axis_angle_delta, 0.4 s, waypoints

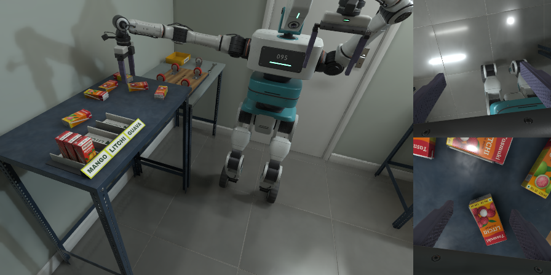R 341 -731 72, 1 0 -100, -98 -22 -1, 97. L 410 156 314, 1 0 -100, 0 -100 0, 128. Base. Camera 1281 12 573, -76 -23 -61, -34 94 6

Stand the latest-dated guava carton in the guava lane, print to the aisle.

right position: 0.1 0.0 -0.2; rotation: -0.17 0.98 0.05 0.4
left position: 0.3 0.0 -0.1; rotation: -0.27 0.96 0.03 0.2
base: 4.9 -0.2 -5.8
